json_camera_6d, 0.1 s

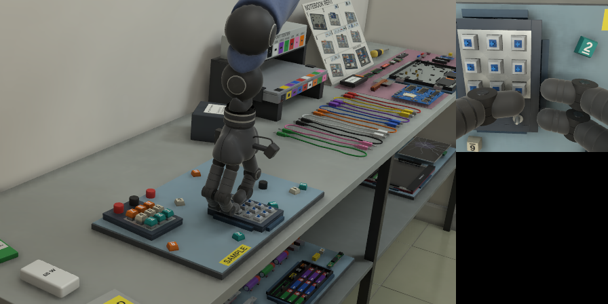R 10 108 1374, -6 91 40, -56 30 -77, 12, tips 0 -18 159, 15 17 160, -15 16 160. Base. Camera 654, 7 -93 -37
{"arm": {"position": [0.010, 0.108, 1.374], "rotation": [0.827, 0.271, -0.492, -0.558, 0.301, -0.773], "gripper": 0.012, "thumb": [0.000, -0.018, 0.159], "index": [0.015, 0.017, 0.160], "middle": [-0.015, 0.016, 0.160]}, "base": [0.000, 0.000, 0.000]}

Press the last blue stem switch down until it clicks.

{"arm": {"position": [0.010, 0.118, 1.375], "rotation": [0.828, 0.269, -0.492, -0.555, 0.269, -0.787], "gripper": 0.012, "thumb": [0.000, -0.018, 0.159], "index": [0.015, 0.017, 0.160], "middle": [-0.015, 0.016, 0.159]}, "base": [0.000, 0.000, 0.000]}
